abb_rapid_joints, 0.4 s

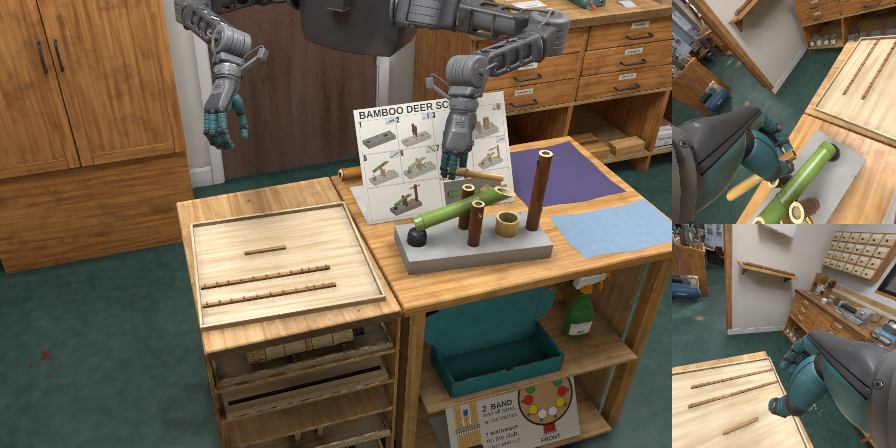R joints 94 15 -91 75 64 -57 71, 679 64 1038, 6 31 -95, 100 5 8, 48, tips 15 15 124, 21 78 126, 4 78 125, -13 79 121. L joints 113 94 -111 112 73 -70 38, 464 504 971, -16 -6 -99, -94 -31 17, 10, tips 15 -35 124, 24 -61 125, 6 -61 125, -10 -43 56. Torso joints 386. Base. Camera 1744 968 1786, -70 -42 -58, -51 86 -2
T_ROB_R: MoveAbsJ [93.9,15.0,-90.8,74.7,63.6,-56.7,71.1], vmax, fine, tool0;
T_ROB_R: g_MoveTo 47.7;
T_ROB_R: Set_thumb [15.1,15.2,124.4];
T_ROB_R: Set_index [21.4,78.0,125.6];
T_ROB_R: Set_middle [4.2,77.9,125.3];
T_ROB_R: Set_ring [-12.9,78.8,121.4];
T_ROB_L: MoveAbsJ [112.6,94.4,-111.2,111.6,72.6,-69.7,38.4], vmax, fine, tool0;
T_ROB_L: g_MoveTo 10.4;
T_ROB_L: Set_thumb [15.2,-35.2,124.1];
T_ROB_L: Set_index [24.0,-60.6,125.2];
T_ROB_L: Set_middle [6.4,-60.6,125.3];
T_ROB_L: Set_ring [-9.9,-42.9,55.7];
Set_torso [385.7];
Set_base [0.0,0.0,0.0];

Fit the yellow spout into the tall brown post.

T_ROB_R: MoveAbsJ [93.9,15.0,-90.9,74.6,63.5,-56.6,71.1], vmax, fine, tool0;
T_ROB_R: g_MoveTo 47.6;
T_ROB_R: Set_thumb [15.2,14.7,124.4];
T_ROB_R: Set_index [21.4,77.8,125.6];
T_ROB_R: Set_middle [4.2,77.8,125.2];
T_ROB_R: Set_ring [-12.8,79.0,121.4];
T_ROB_L: MoveAbsJ [114.8,100.0,-108.3,112.1,69.0,-81.3,46.7], vmax, fine, tool0;
T_ROB_L: g_MoveTo 0.0;
T_ROB_L: Set_thumb [17.1,-55.1,116.2];
T_ROB_L: Set_index [22.4,-51.0,121.9];
T_ROB_L: Set_middle [5.4,-50.2,120.9];
T_ROB_L: Set_ring [-9.9,-42.5,56.0];
Set_torso [386.9];
Set_base [-0.1,0.2,0.0];
